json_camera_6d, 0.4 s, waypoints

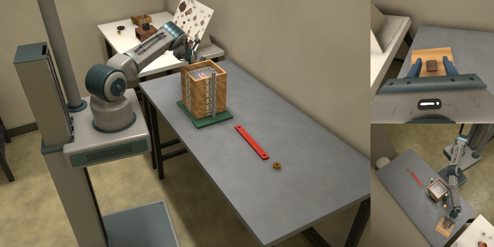R 114 -343 1925, 62 16 77, 66 41 -62, 55. Base. Camera 950, -5 -81 -59
{"arm": {"position": [0.114, -0.343, 1.925], "rotation": [0.414, -0.898, -0.150, 0.665, 0.411, -0.624], "gripper": 0.055}, "base": [0.000, 0.000, 0.000]}

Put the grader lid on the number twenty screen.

{"arm": {"position": [0.122, -0.306, 1.965], "rotation": [0.417, -0.897, -0.146, 0.673, 0.413, -0.614], "gripper": 0.055}, "base": [0.000, 0.000, 0.000]}
